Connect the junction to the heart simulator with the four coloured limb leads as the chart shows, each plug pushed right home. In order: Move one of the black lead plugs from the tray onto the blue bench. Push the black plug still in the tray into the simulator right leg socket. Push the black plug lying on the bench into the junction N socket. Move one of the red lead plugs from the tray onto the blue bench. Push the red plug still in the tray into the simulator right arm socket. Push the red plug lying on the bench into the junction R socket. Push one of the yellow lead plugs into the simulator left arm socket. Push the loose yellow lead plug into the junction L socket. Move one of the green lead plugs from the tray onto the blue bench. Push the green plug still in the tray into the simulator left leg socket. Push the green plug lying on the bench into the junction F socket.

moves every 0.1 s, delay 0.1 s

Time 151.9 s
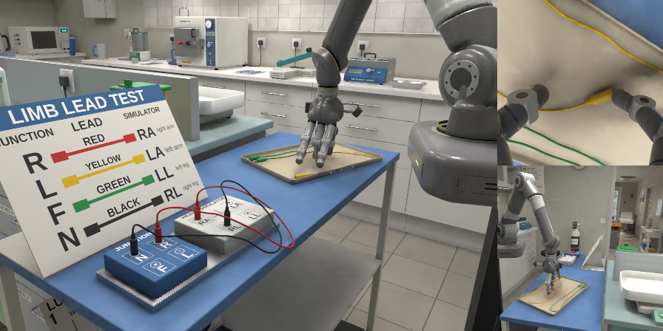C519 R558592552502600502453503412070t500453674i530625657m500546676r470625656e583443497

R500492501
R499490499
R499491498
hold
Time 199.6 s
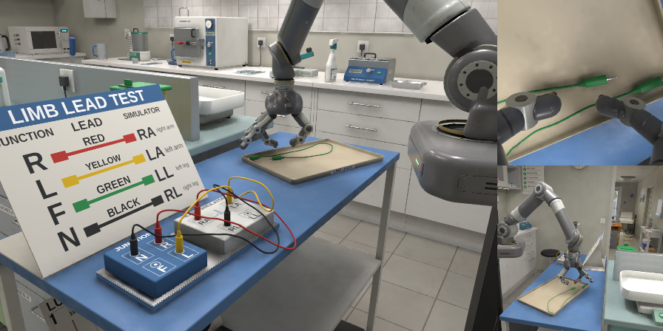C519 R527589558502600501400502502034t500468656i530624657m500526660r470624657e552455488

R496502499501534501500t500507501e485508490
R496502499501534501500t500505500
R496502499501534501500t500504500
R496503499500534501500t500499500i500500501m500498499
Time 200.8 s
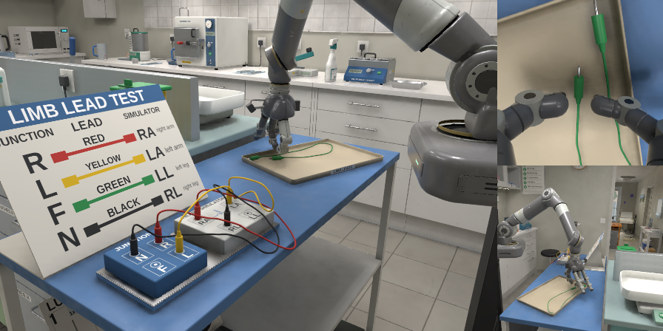C519 R523592557500600501473499596022t500476658i530622659m500521660r470624658e539463479

R500505500
R500511500500500500500
R500515500e494509502
R500515499
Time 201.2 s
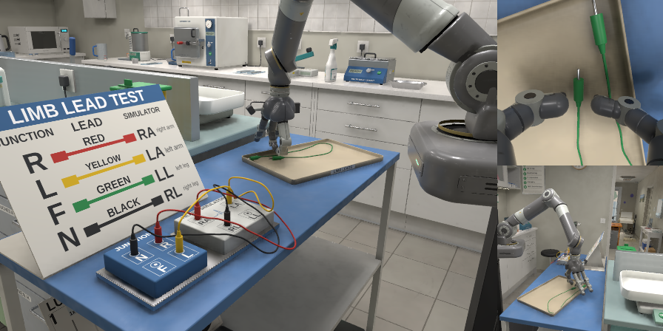C519 R523594557500600501474499596022t500476658i530623659m500521660r470624658e538465480

R500512499
R500508500
hold
R500502500
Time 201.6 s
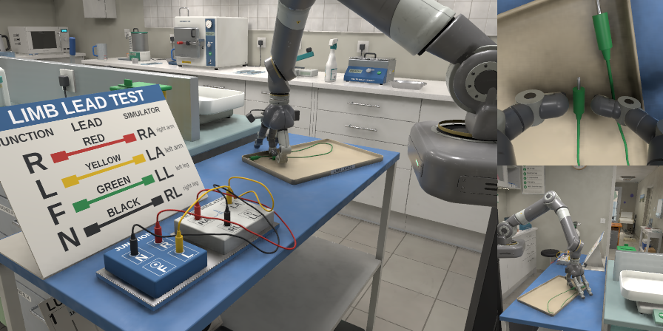C519 R523599557500600501474499596022t500476657i530623659m500521660r470624658e536468481

hold
Rt500500501
Rm500501501
Rt500504501i500502498m500496501
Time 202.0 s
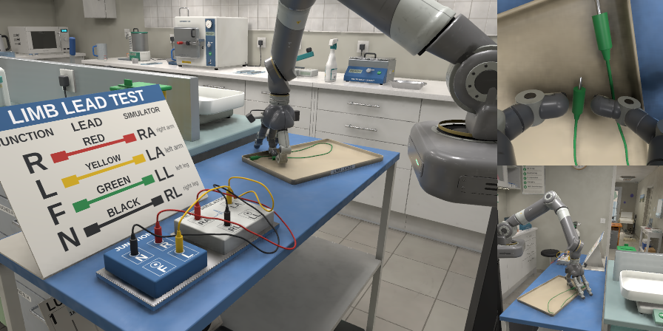C519 R523599557500600501474499596022t500476657i530623659m500521660r470624658e536468481

hold
Rt500504500m500495500
Rt500504500m500495500
Rm500495500
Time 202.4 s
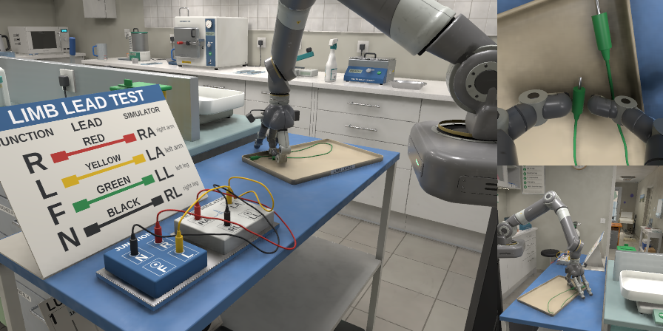C519 R523599557500600501474499596014t500480657i530622659m500517660r470624658e536468481

Rt500503501m500495501
Rt500503501m500499501
Rt500499500i500502498m500499499r500500499
Rt500501498i500499500m500496497r500498502
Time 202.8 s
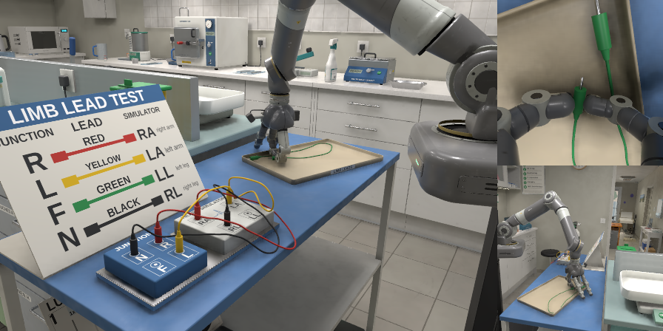C519 R523599557500600501474499596008t500482658i530622659m500513660r470624658e536468481

Rt500502498i500495504m500493496r500494505
Ri500493506r500492506
Rt500504499i500494504r500491507
Ri500494504m500494498r500492506
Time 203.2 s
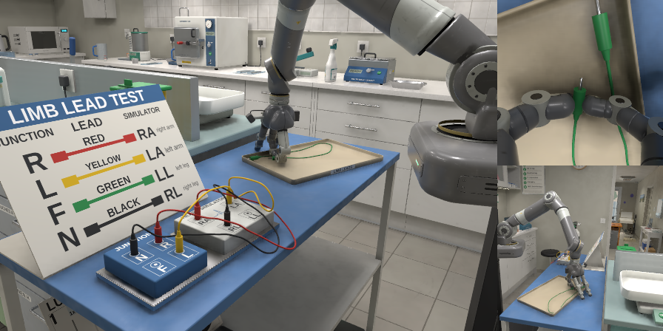C519 R523599557500600501474499596007t500482656i530615665m500512659r470617664e536468481

Ri500494504r500492505
Ri500492505r500494504
R500499499t500504498i500492505m500493497r500494504
R500493498t500505498i500492505r500492505
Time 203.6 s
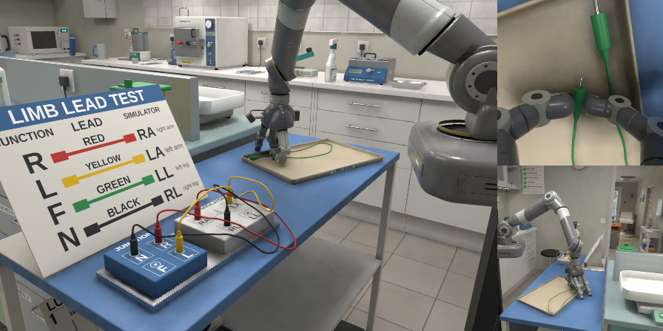C519 R523599558499600502474498596006t500482657i530612667m500512659r470612667e536468481

R500485498i500492505
R500477498i500493504r500495503
R499474495500498500500r500496502
R496479486500495500500
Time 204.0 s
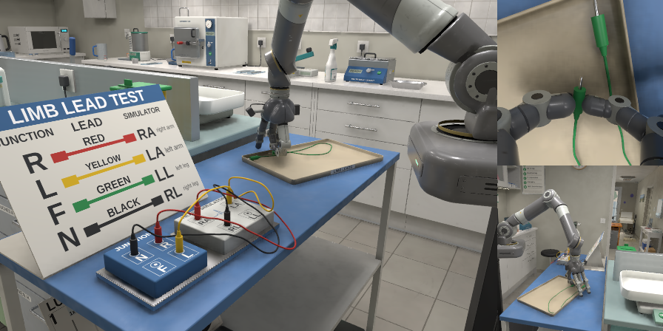C519 R523593557499600501474499596006t500483657i530603673m500512660r470604672e538464479

R492487475499491500500i500497501r500497501
R487497463499486500500r500497501
R485503454500481500500i500497501r500496502
R484504450500478500500i500496501r500495502e504487474
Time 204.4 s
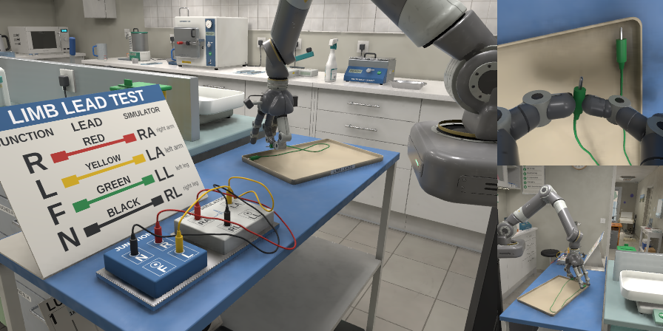C519 R519587546498600501460499592006t500483657i530598675m500512660r470600674e542456471

R483503449499477500500
R483502449499476500500
R483501450499475500500
R484501452499475500500
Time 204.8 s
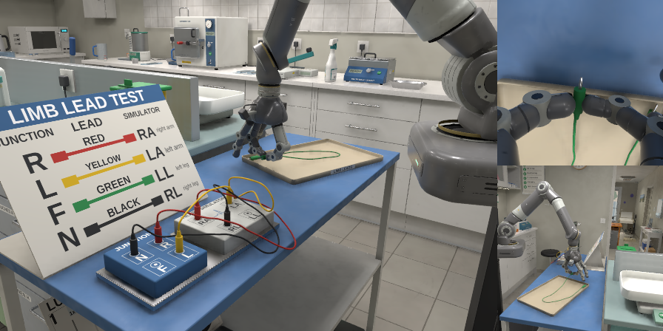C519 R512588524498600500431498572006t500483657i530594676m500512660r470595676e545450460

R485504458499477500500
R489511469499483500500
R493517480499489500500
R496520490499494500500
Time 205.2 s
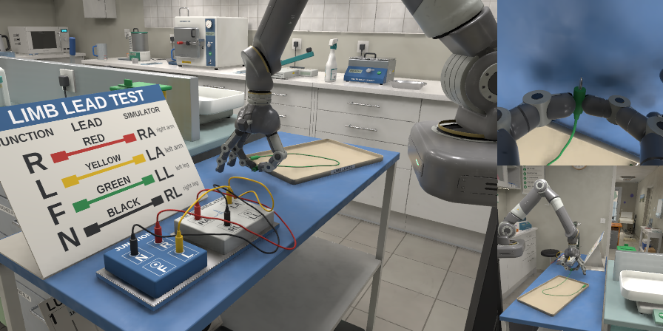C519 R506591506498600499411499545006t500483657i530594676m500512660r470595676e547447455

R499518496
R500514500
R501511500
R500510500
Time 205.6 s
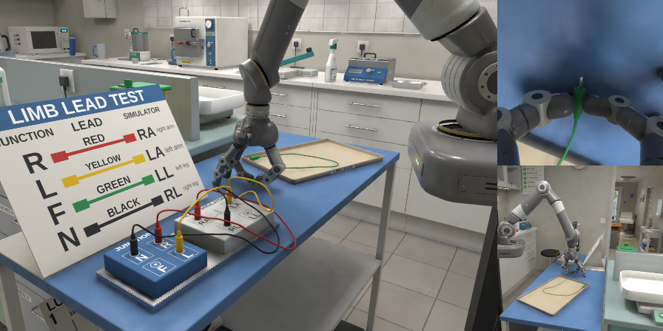C519 R505597503497600499408497540006t500483657i530595676m500512660r470596675e544450456

hold
hold
R499501500500500500500
hold
